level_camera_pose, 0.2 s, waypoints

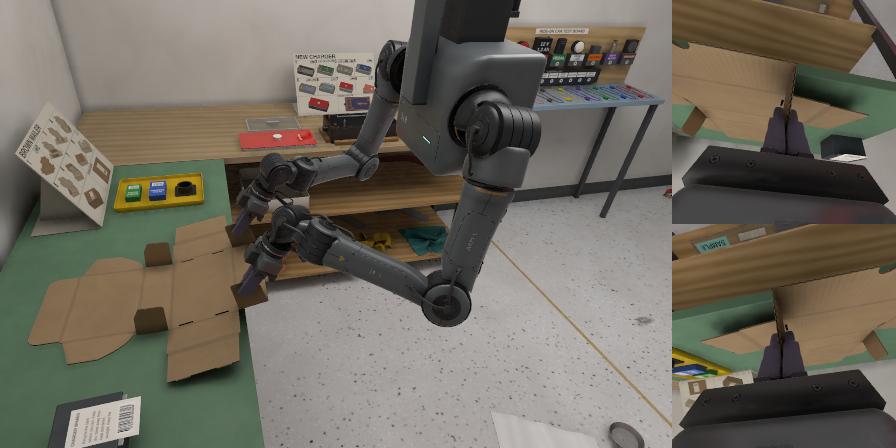R -235 716 1002, -51 85 -13, 25 0 -97, 7. L -176 715 766, -52 85 -13, 25 0 -97, 7. Base. Camera 1632, 3 56 83, 100 -5 0
R441679501449585487525500403007 L456679442448585487525500403007 B500500500

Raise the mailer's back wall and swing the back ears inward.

R444679499449585486526500403004 L460679440449585486526500403004
